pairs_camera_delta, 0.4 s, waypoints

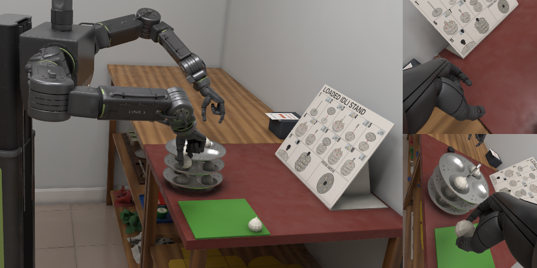R -42 70 1466, -9 94 33, 45 -25 85, 18, tips 13 17 104, 13 58 105, 6 37 56, -8 34 50, -18 34 45. L 40 -52 1945, -12 99 10, -99 -12 6, 27, tips 13 -12 104, 13 -66 105, 5 -36 63, -8 -34 56, -18 -33 50. Base. Camera 703, 9 -94 -33

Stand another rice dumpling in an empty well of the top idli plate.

R: position x=-10 y=-69 z=+101 rotation rx=+2.3 ry=-19.8 rz=-6.3 grip=-15 thumb thumb_x=+1 thumb_y=+7 thumb_z=-1 index index_x=+1 index_y=-6 index_z=-1 middle middle_x=+0 middle_y=+0 middle_z=+1 ring ring_x=+0 ring_y=+0 ring_z=+0 little little_x=+0 little_y=+0 little_z=+0 | L: position x=+0 y=+0 z=+0 grip=+1 thumb thumb_x=+0 thumb_y=+1 thumb_z=+0 middle middle_x=+0 middle_y=-1 middle_z=+0 ring ring_x=+0 ring_y=+0 ring_z=-1 little little_x=+0 little_y=+0 little_z=+0 | base forward=+0 left=+0 turn_left=+0.0
